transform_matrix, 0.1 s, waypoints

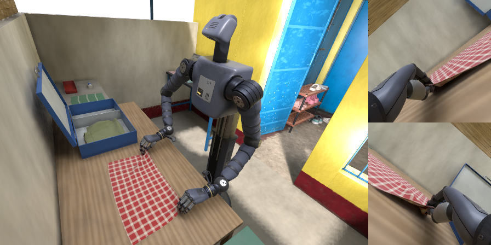R 411 -173 28, 66 10 -75, 74 12 67, 0, tips 13 50 120, 20 54 126, 4 54 126, -12 47 122, -28 49 110. L 405 271 27, 66 -8 -74, -74 9 -67, 0, tips 14 -47 122, 17 -56 126, 4 -52 124, -13 -49 121, -28 -52 109. Base. Camera 714 687 806, -49 -70 -52, -84 53 7
right matrix: -0.159 0.736 0.658 0.411 0.987 0.121 0.103 -0.173 -0.004 0.666 -0.746 0.028; gripper: 0.000; thumb: 0.013 0.050 0.120; index: 0.020 0.054 0.126; middle: 0.004 0.054 0.126; ring: -0.012 0.047 0.122; little: -0.028 0.049 0.110
left matrix: -0.122 -0.738 0.664 0.405 -0.993 0.090 -0.082 0.271 0.001 -0.669 -0.743 0.027; gripper: 0.000; thumb: 0.014 -0.047 0.122; index: 0.017 -0.056 0.126; middle: 0.004 -0.052 0.124; ring: -0.013 -0.049 0.121; little: -0.028 -0.052 0.109
base: 0.000 0.000 0.000

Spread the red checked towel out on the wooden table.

right matrix: -0.159 0.736 0.658 0.412 0.987 0.121 0.103 -0.173 -0.004 0.666 -0.746 0.028; thumb: 0.019 0.066 0.112; index: 0.019 0.037 0.118; middle: 0.005 0.045 0.121; ring: -0.012 0.048 0.122; little: -0.028 0.050 0.110
left matrix: -0.123 -0.742 0.659 0.405 -0.992 0.092 -0.082 0.271 0.000 -0.664 -0.747 0.027; gripper: 0.001; thumb: 0.018 -0.068 0.111; index: 0.019 -0.038 0.118; middle: 0.005 -0.046 0.121; ring: -0.013 -0.050 0.121
base: 0.000 0.000 0.001
